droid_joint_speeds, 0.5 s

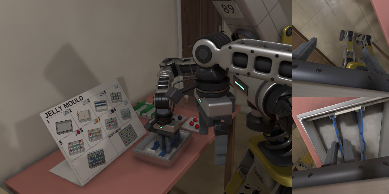R joints 79 44 -95 122 -104 83 25, 349 -138 39, 0 0 -100, 81 -59 0, 15. L joints -5 119 35 124 -50 95 -134, 289 282 315, 0 0 -100, 0 -100 0, 110. Torso joints 404. Base. Camera 441 780 647, -3 -92 -38, -99 7 -8

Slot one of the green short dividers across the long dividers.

[0.15, 0.12, 0.13, 0.10, 0.21, 0.14, -0.05, 0.83, 0.00, 0.00, 0.00, 0.00, 0.00, 0.00, 0.00, 0.00, 0.000, 0.000, 0.000, 0.000]
